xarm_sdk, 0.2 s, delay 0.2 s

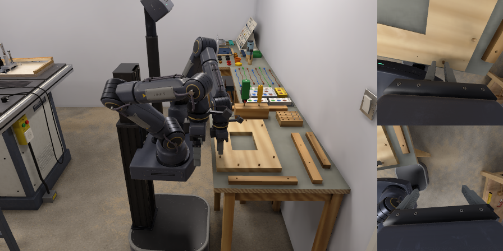R 206 -485 271, 0 0 -100, 0 -100 0, 110. L 281 -162 58, 2 -2 -100, 20 -98 3, 20. Base. Camera 260 -1264 810, -9 86 -49, 100 10 -2
right.set_servo_cartesian([205.6, -484.8, 271.1, -180.0, 0.1, 0.0])
right.set_gripper_position(850)
left.set_servo_cartesian([280.9, -162.0, 58.2, 178.5, -0.7, 11.3])
left.set_gripper_position(157)
base.move(0.0, 0.0, 0.0)

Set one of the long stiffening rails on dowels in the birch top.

right.set_servo_cartesian([205.4, -484.7, 270.9, -180.0, 0.1, 0.0])
left.set_servo_cartesian([281.3, -161.5, 61.7, 178.5, -0.8, 11.3])
base.move(0.0, 0.1, 0.0)
